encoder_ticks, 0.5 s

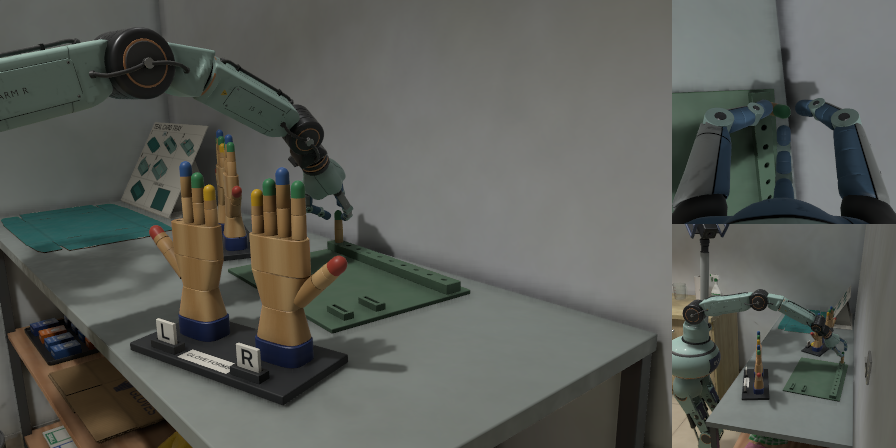R joints -7 65 46 31 29 14, 820 159 103, 57 32 -76, 76 -56 33, 31, tips 0 -24 146, 20 12 147, -20 11 147. Torso joints 313. Base. Camera 24 -882 372, 59 78 -22, 79 -61 -3
1974,2792,2573,2400,2373,2204,31,0,-24,146,20,12,147,-20,11,147,313,0,0,2048

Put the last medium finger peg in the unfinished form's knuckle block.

1971,2816,2537,2390,2380,2217,30,0,-21,146,18,10,147,-18,10,147,313,0,0,2048
